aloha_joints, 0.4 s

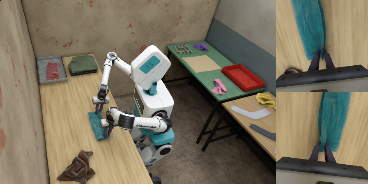R joints 114 50 -124 125 -96 65 -22, 407 -207 819, 17 2 -99, 98 10 17, 21. L joints 120 10 -125 116 97 -55 13, 382 39 819, 16 1 -99, -98 -10 -16, 21. Torso joints 280. Base. Camera 577 1001 2134, -29 -70 -66, -95 29 11
[2.091, 0.176, -2.183, 2.022, 1.695, -0.955, 0.221, 0.16, 1.983, 0.876, -2.161, 2.182, -1.670, 1.135, -0.387, 0.16, 0.280, 0.000, 0.000, 0.000]

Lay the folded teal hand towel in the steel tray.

[2.075, 0.186, -2.188, 1.993, 1.703, -0.957, 0.181, 0.07, 1.966, 0.861, -2.157, 2.139, -1.652, 1.129, -0.418, 0.08, 0.279, 0.000, 0.000, -0.001]
